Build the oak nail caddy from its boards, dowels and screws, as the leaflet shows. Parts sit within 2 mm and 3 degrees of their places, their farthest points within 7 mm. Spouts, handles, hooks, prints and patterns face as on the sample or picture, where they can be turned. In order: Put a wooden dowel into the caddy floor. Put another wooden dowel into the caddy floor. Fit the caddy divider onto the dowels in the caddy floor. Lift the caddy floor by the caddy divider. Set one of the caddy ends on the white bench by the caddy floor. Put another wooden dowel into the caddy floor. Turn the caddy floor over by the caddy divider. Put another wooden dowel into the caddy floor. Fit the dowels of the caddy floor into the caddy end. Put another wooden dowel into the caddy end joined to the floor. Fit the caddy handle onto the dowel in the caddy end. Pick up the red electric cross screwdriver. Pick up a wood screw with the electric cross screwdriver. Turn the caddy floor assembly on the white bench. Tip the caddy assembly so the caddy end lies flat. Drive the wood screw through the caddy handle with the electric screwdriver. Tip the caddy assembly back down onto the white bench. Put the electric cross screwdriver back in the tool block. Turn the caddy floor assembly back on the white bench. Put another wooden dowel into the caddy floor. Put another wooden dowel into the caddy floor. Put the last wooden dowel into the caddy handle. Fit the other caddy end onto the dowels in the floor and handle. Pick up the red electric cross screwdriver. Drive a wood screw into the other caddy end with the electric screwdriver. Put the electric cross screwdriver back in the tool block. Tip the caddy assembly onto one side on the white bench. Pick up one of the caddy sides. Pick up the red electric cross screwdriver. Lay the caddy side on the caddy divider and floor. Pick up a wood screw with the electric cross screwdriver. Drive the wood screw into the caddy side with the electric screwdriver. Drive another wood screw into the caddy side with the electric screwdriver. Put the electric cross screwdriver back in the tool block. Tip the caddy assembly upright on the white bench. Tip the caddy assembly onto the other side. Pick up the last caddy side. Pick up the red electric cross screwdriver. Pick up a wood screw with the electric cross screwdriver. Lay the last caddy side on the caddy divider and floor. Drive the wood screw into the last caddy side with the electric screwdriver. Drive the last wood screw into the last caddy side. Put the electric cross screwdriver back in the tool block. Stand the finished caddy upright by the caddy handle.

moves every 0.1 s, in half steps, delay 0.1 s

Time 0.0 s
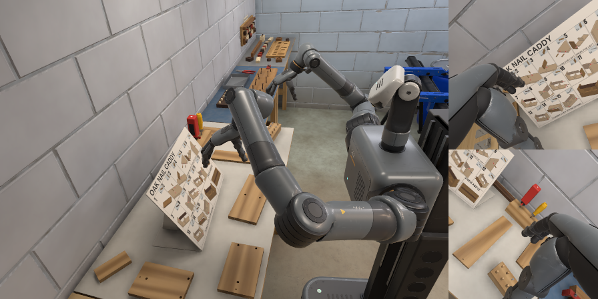C535 R554649559499600500401499510096t517487622i529606624m506607625r482607621e643663548 L490641440500600500599500490096t517513622i529394623m506393625r482393621e531620353

hold
R500496500 L500496500
R500486500e500488500 L500486500e500488500
R500474500e502474499 L500474500e500474500
R502464499e500464500 L502464499e500462500
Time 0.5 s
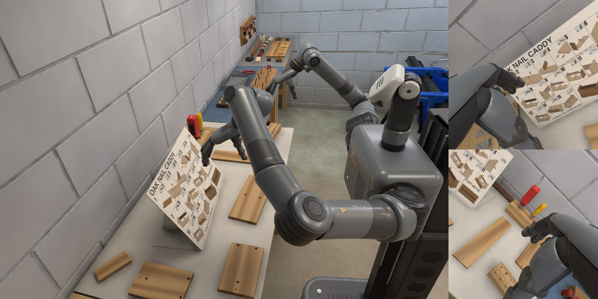C535 R553647559499600500401499510096t517487622i529606624m506607625r482607621e642662548 L490639440500600500599500490096t517513622i529394623m506393625r482393621e531619353

R502454499e498458501 L502454499e500456500
R500448500e496452502 L500446500e501452502
R500450500e498452501 L500450500e501454502
R500456500e500456500 L500458500e500458500
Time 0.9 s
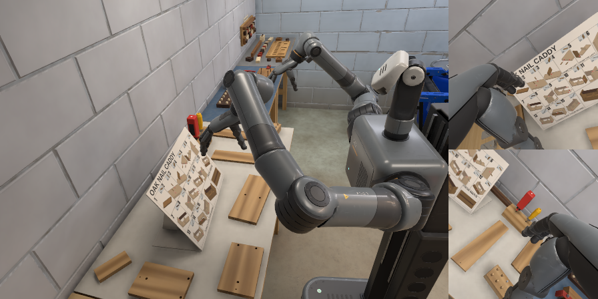C535 R554636559499600500401499510096t517487622i529606624m506607625r482607621e642650549 L490627440500600500599500490096t517513622i529394623m506393625r482393621e531607353

R500460500e500458500 L499460498e499460498
R499460498e500460500 L499460498e499458498
R499456498e500456500 L502456499e500456500
R500456500e502456499 L502458499e500456500
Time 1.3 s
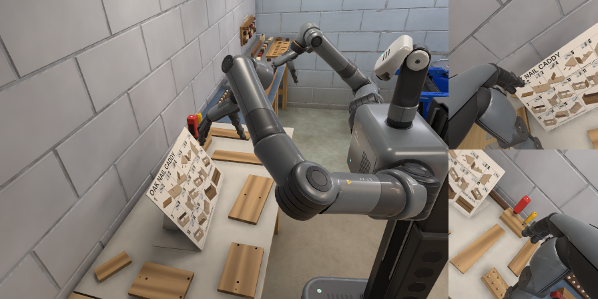C535 R553626559499600500401499510096t517487622i529606624m506607625r482607621e642640549 L490618440500600500599500490096t517513622i529394623m506393625r482393621e531598353

R502454499e500456500 L500454500e500456500
R502456499e500456500 L500456500e500456500
R500458500e500456500 L500456500e500456500
R500458500e500458500 L500458500e500458500
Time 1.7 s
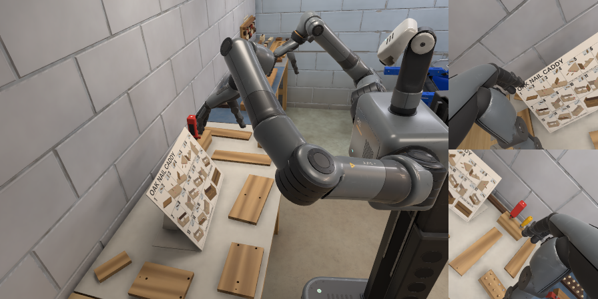C535 R554616559499600500401499510096t517487622i529606624m506607625r482607621e642631548 L490608440500600500599500490096t517513622i529394623m506393625r482393621e531588353

R500460500e502460499 L500462500e500460500
R500470500e505466497 L500472500e498464496
R500484500e505478497 L499484498e498478496
hold
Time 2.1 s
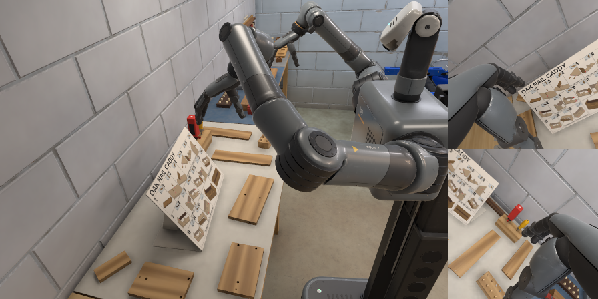C535 R554610559499600500401499510096t517487622i529606623m506607625r482607621e643623548 L490601440500600500599500490096t517513622i529394623m506393625r482393621e531581353

L500498500
hold
hold
hold
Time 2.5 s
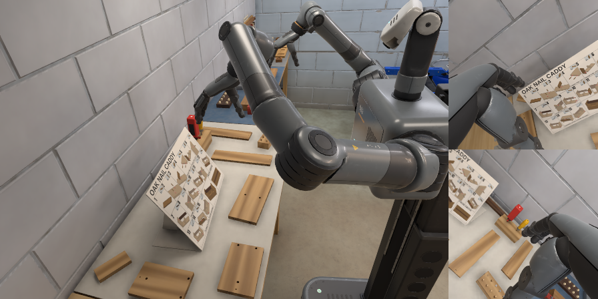C535 R553610559499600500401499510096t517487622i529606623m506607625r482607621e643623548 L490601440500600500599500490096t517513622i529394623m506393625r482393621e531581353

E502502
E506507
E509511
hold
hold
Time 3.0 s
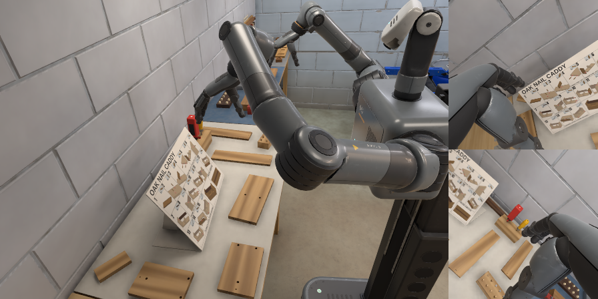C535 R554610559499600500401499510096t517487622i529606623m506607625r482607621e643623548 L490601440500600500599500490096t517513622i529394623m506393625r482393621e531581353

hold
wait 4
E504501
E521501
E547500
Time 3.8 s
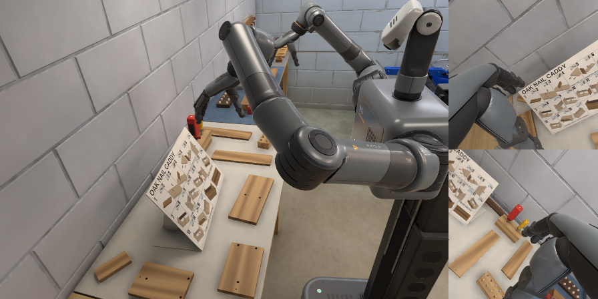C535 R554610559499600500401499510096t517487622i529606623m506607625r482607621e643623548 L490601440500600500599500490096t517513622i529394623m506393625r482393621e531581353

E567500
E568500
E548500
hold
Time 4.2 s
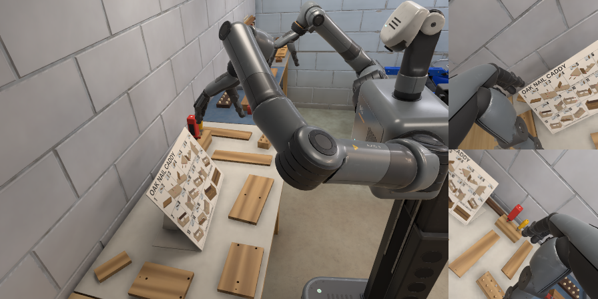C535 R554610559499600500401499510096t517487622i529606624m506607625r482607621e643623548 L490601440500600500599500490096t517513622i529394623m506393625r482393621e531581353

hold
hold
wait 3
E498500
E481500
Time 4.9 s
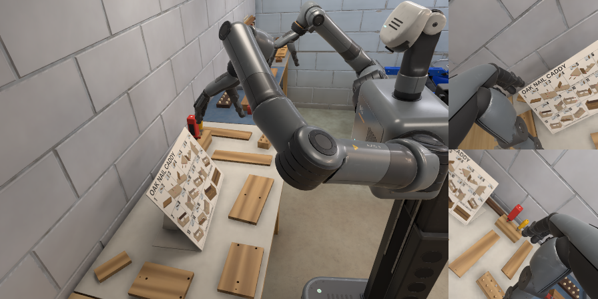C535 R554610559499600500401499510096t517487622i529606623m506607625r482607621e643623548 L490601440500600500599500490096t517513622i529394623m506393625r482393621e531581353

E453500
E428500
E420500
E435500
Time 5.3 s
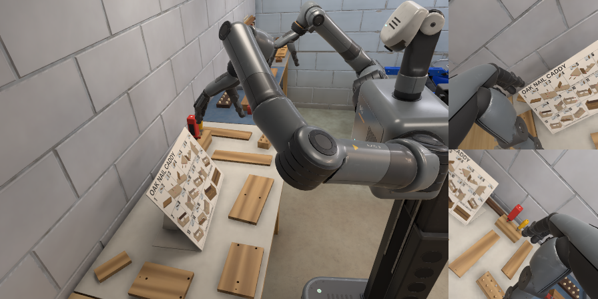C535 R554610559499600500401499510096t517487622i529606623m506607625r482607621e643623548 L490601440500600500599500490096t517513622i529394623m506393625r482393621e531581353

hold
hold
hold
hold
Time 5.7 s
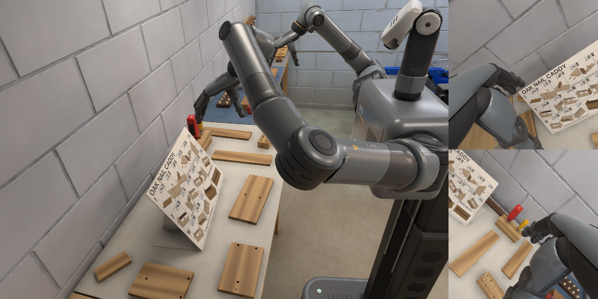C535 R554610559499600500401499510096t517487622i529606623m506607625r482607621e643623548 L490601440500600500599500490096t517513622i529394623m506393625r482393621e531581353

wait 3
Rm500499500
Rm500485500r501492501
Rm500453486r503463497
Ri500499500m500445466r505438472
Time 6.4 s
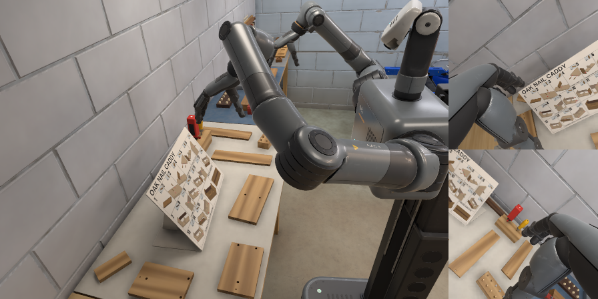C535 R554610559499600500401499510093t517487622i529606623m506588623r483594622e643623548 L490601440500600500599500490096t517513622i529394623m506393625r482393621e531581353

Rm500457454r504446451
Rm500481464r502471455
Rr500493475
Rm500498494
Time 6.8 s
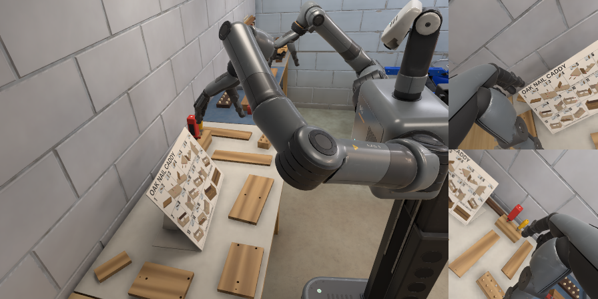C535 R554610559499600500401499510071t517487622i529605624m506545577r487540573e643623548 L490601440500600500599500490096t517513622i529394623m506393625r482393621e531581353

Rr500500494
R500504500t500505502i499490502
R498512501t500511502i498484500
R495526503500498500500t500511501i499485498
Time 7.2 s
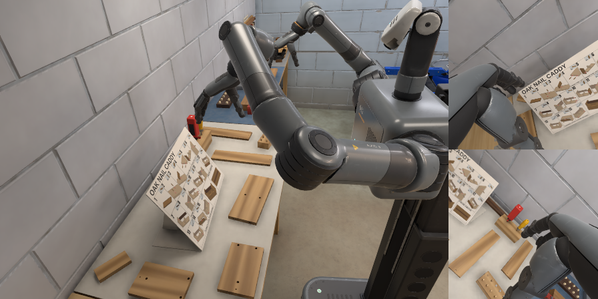C535 R554611559499600500401499510066t517489623i528600625m506544575r487540568e643624548 L490601440500600500599500490096t517513622i529394623m506393625r482393621e531581353

R491544505t500511500i499489492
R490560507500498500500t500509496i499489486
R487572509500496500500t500512489i499489487
R487578509500496500500t500513485i499489492
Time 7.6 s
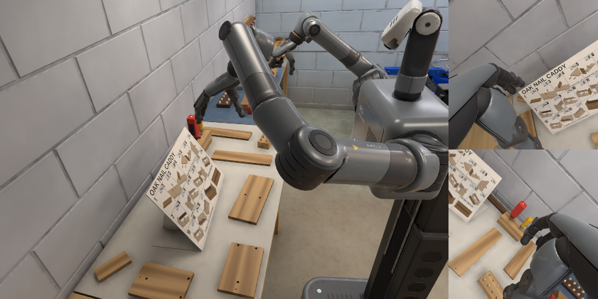C535 R551621561499600500400499509041t517504622i527580614m506544575r487540567e645627546 L490601440500600500599500490096t517513622i529394623m506393625r482393621e531581353

R487578509500496500500t500511487i499490497
R486578508501496502500t500510493i499489499e521514484
R486578508501496502500t500510498i499493500e519512485
R487578509500496500500t500512500i499495500e510518488
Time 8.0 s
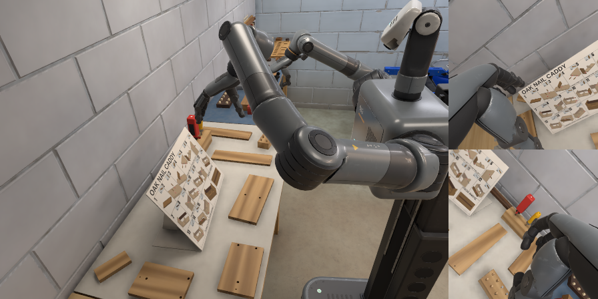C535 R548639563499600500400499505020t517519608i526567609m506544575r487540567e649632543 L490601440500600500599500490096t517513622i529394623m506393625r482393621e531581353

R485578510500496500500t500509500i500496500e504518491
R485578510500496500500t500503499i500497499r500500499
R487578509501496502500t501506496i499488494m500500498r500500498
R487576509501496502500t500498500i500500501m500500499r500501500
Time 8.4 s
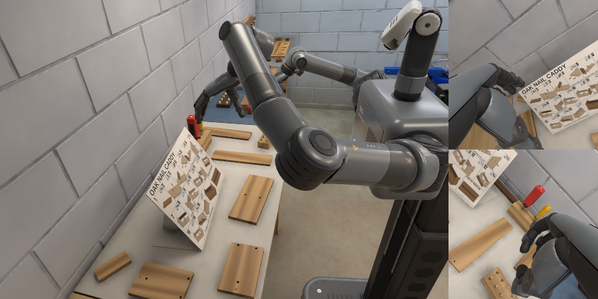C535 R545656565500600500400500502008t517528607i525562608m506544575r487540567e650636541 L490601440500600500599500490096t517513622i529394623m506393625r482393621e531581353

R487576509500496500500t500501500i500501501m500500501
R487578509500496500500t499499502i500506503m500500501r500500501
R486578508501496502500t500501501
R486578508501496502500
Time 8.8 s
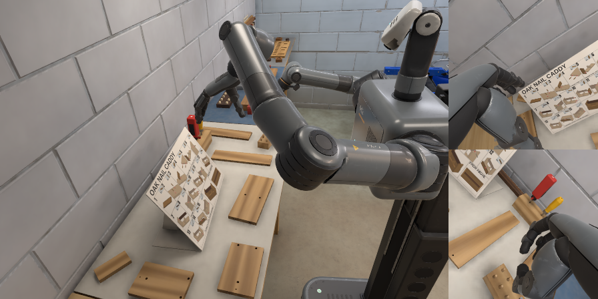C535 R541676567499600500400499499007t517530608i525562609m506544575r487540567e649641539 L490601440500600500599500490096t517513622i529394623m506393625r482393621e531581353

R485576510502496499500e487512500
R487576509502496499500e483510502
R487576509500496500500
R489574508
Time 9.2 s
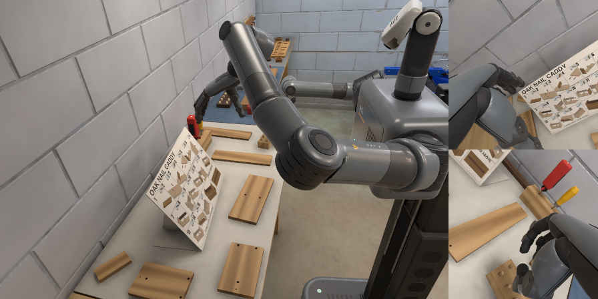C535 R538693570500600500400500495007t517530608i525563609m506544575r487540567e645644540 L490601440500600500599500490096t517513622i529394623m506393625r482393621e531581353

R489568506501498502500
R493558504501498502500
R498544501
R500530500
